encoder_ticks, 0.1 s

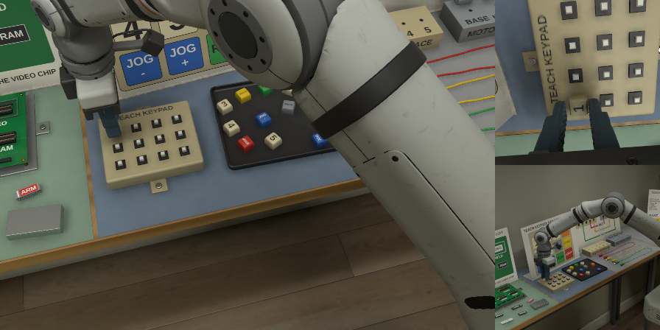R joints -28 54 70 0 56 123, 658 313 51, 0 0 -100, -100 8 0, 23. Torso joints 432. Camera 89 281 685, 55 -17 -82, -33 -94 -2
1733,2661,2843,2045,2689,3444,23,432

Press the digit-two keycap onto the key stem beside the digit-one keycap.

1744,2642,2860,2045,2691,3408,23,433
